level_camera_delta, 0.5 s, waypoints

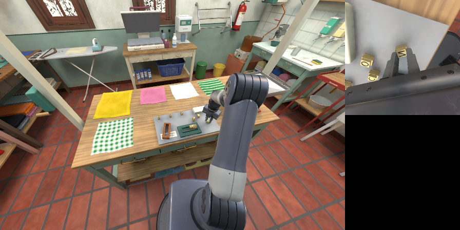R 262 649 532, 0 100 1, 73 1 -68, 20. Base. Camera 699, 0 74 67, 100 0 0

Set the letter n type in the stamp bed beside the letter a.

R498466499499500500492 B500500500
